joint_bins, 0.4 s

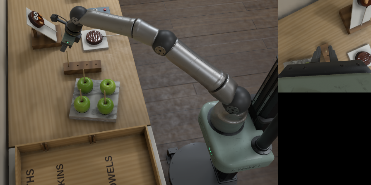R joints 36 56 4 41 3 61 -15, 699 -426 177, 37 -14 -92, -34 -94 0, 24. Torso joints 519. Camera 653 666 1389, -16 -54 -83, -98 21 6

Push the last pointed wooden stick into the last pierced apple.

129 132 128 151 129 101 126 55 128
